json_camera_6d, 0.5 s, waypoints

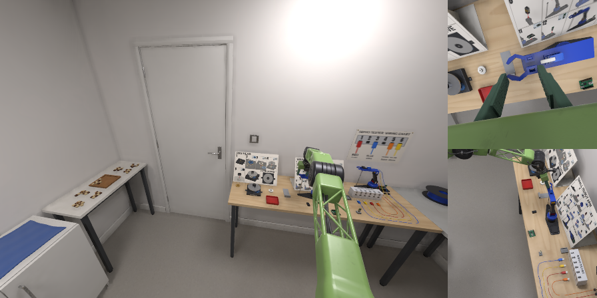R 642 211 1322, 5 74 67, 98 8 -15, 56. Base. Camera 970, 0 -91 -42
{"arm": {"position": [0.642, 0.211, 1.322], "rotation": [0.166, -0.672, 0.722, 0.985, 0.077, -0.155], "gripper": 0.056}, "base": [0.000, 0.000, 0.000]}

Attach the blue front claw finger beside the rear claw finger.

{"arm": {"position": [0.642, 0.222, 1.327], "rotation": [0.165, -0.672, 0.722, 0.985, 0.077, -0.154], "gripper": 0.047}, "base": [0.000, 0.000, 0.000]}
